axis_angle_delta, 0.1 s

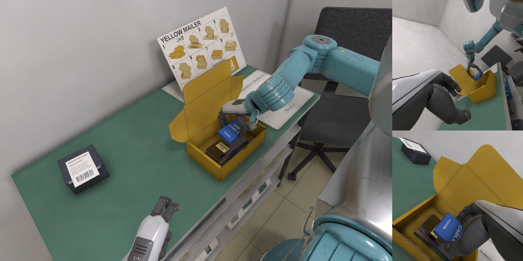R 483 -5 925, 1 0 -100, 100 -2 1, 49, tips 15 14 124, 21 78 125, 4 79 125. L 384 335 968, 32 -56 -77, -39 66 -64, 46, tips 15 -16 125, 22 -77 125, 4 -77 125. Base. Camera 180 414 1471, 52 -45 -73, -70 -71 -6

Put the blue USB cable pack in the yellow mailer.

right position: 0.0 -0.3 0.0; rotation: 0.99 -0.11 -0.04 0.2; gripper: 3.4; thumb: 0.1 1.6 -0.2; index: 0.0 -1.0 -0.1; middle: 0.0 -0.6 -0.1
left position: 0.0 -0.3 0.1; rotation: 0.98 -0.17 0.07 0.2; gripper: 4.6; thumb: 0.0 0.1 0.0; index: 0.0 0.0 0.0; middle: 0.0 -0.1 0.1
base: 0.0 -0.1 -0.1
